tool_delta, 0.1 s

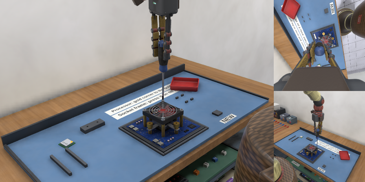R 66 337 973, 0 100 1, 43 1 -90, 31. Camera 596, -2 43 90, 100 4 0

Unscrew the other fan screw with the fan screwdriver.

R500499506500500480491
